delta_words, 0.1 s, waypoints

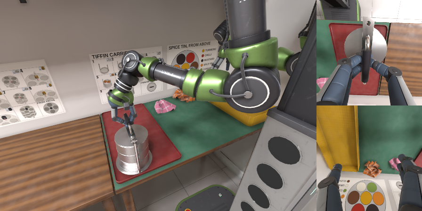R 354 276 859, -7 98 16, -84 3 -55, 126, tips 0 -75 146, 12 74 147, -12 74 147. L -141 353 473, 2 100 -2, -93 1 -36, 0, tips 0 -1 139, 12 -1 143, -12 -1 143. Base. Camera 570, -2 50 87, 100 4 0

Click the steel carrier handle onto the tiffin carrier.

R right 0 tipaway 0 L right 0 tipaway 0t500484490i500515492m500514492 B500500500
